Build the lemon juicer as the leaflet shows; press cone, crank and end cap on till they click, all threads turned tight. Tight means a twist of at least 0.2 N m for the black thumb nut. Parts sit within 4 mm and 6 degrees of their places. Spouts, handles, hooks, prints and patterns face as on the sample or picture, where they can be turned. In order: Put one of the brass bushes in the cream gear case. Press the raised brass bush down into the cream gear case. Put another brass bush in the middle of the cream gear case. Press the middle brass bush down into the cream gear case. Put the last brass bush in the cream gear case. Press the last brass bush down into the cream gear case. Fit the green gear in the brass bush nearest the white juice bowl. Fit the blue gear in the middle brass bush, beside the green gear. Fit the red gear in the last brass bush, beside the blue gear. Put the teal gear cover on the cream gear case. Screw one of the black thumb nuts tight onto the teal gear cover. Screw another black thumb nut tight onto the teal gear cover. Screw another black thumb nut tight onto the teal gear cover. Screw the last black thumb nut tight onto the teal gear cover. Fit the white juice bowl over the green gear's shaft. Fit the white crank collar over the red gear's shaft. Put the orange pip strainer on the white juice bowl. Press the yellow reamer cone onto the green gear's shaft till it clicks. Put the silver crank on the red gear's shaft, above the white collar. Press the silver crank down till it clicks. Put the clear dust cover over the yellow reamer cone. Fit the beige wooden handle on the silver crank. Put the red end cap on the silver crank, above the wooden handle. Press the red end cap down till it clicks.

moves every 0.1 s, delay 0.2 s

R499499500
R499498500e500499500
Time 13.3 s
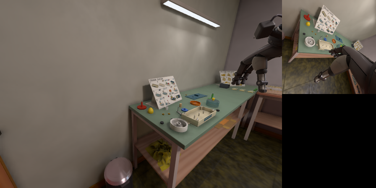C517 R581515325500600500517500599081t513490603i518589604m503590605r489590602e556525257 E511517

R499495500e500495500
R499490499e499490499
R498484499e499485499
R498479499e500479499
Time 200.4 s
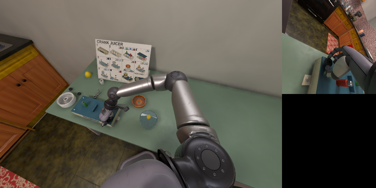C555 R454646303500600500430500429010t507523591i517555592m505538553r492536547e538579322 E478555

Rt514525484i503477484
hold
hold
hold
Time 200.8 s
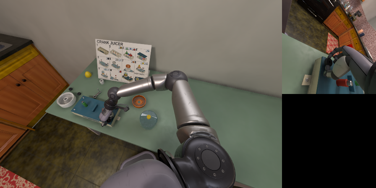C555 R455646303500600500432500427011t507524591i516555592m505538553r492536547e538579321 E478555

R499500499500500500500t514525483
hold
hold
hold
R499500499500500500500
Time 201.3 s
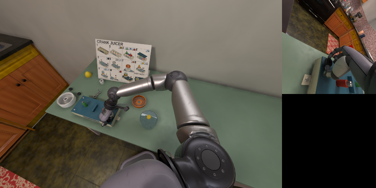C555 R455646303500600500433500426011t508523591i516555592m505538553r492536547e538579321 E478555

hold
hold
hold
R499500499500497500500t511522488i503480488
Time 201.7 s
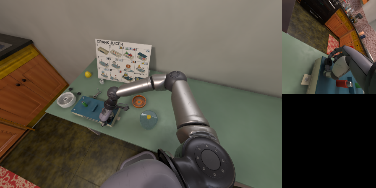C555 R455646302499600500434499425011t509523591i516555592m505538553r492536547e538579321 E478555

R499500499500491500500t505509496i500492496
R498500500500490500500t500499500i500501500
Rt499498500i500502500
R499499499t499496500i501503500
R499496499t499496500i500504500
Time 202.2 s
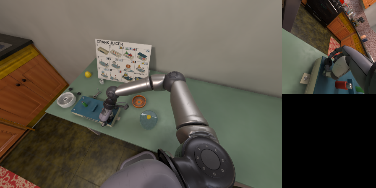C555 R455646303500600499441499419012t509522591i515556592m505538553r492536547e536580321 E478555

R500487499t501492500i499507500m500499504r500499503
R500478499t503495499i498505499m500498506r500498505
R500468499t504497499m500499507r500498505
R500463499t503500499m500500505r500499505
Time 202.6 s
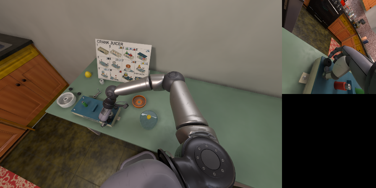C555 R455644303499600499442499419021t509516591i515562592m505537555r492535549e537578321 E478555

R499464499t502501500m500501504e504483501
R500469499e503487500
R499480499r500500501e502493500
Rt501500500e501497500
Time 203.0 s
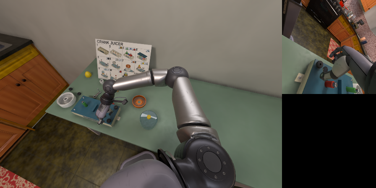C555 R455632303499600500442499419023t512515590i514564591m505536561r492534554e538572322 E478555

R499497499
hold
hold
hold
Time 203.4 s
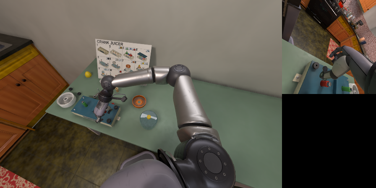C555 R455629303499600499442499419023t513515591i514564591m505537562r492533555e538571322 E478555

B502505496
B505513490
B509523482
B512532474
B516541467
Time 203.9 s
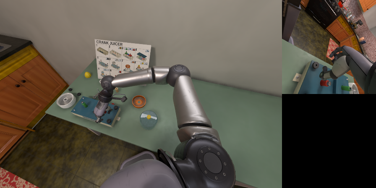C555 R454629303499600499442499419023t513515591i514564591m505537562r492533555e536571321 E478555

B519548462
B522554457
B524558453
B526562449
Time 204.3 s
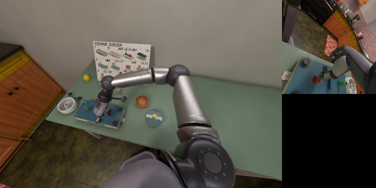C555 R454629303499600500442499419023t513515591i514564591m505537562r492533555e536571321 E478555

B527565447
B527566446
B527565447
B527563449
